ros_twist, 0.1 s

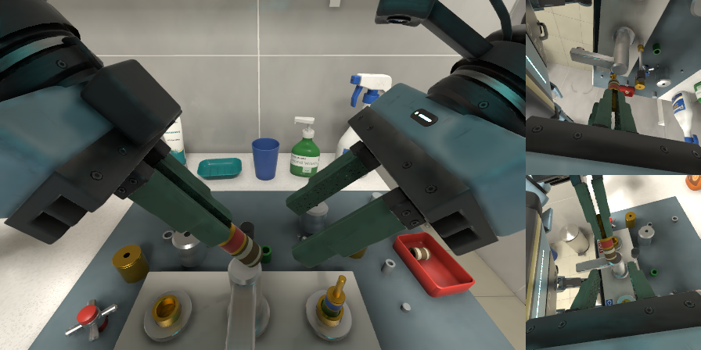R 346 -36 222, 1 71 -70, 100 0 1, 44. L 342 41 227, 1 -59 -81, 100 1 1, 7. Base. Camera 221 0 360, 82 0 -58, 0 -100 0

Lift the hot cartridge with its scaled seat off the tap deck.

right_twist: {linear: {x: 0.000, y: 0.000, z: 0.000}, angular: {x: 0.00, y: 0.00, z: 0.00}}
right_gripper: {position: 0.044}
left_twist: {linear: {x: 0.003, y: -0.049, z: 0.018}, angular: {x: -0.52, y: -0.01, z: 0.01}}
left_gripper: {position: 0.000}
cmd_vel: {linear: {x: 0.000, y: 0.000}, angular: {z: 0.00}}
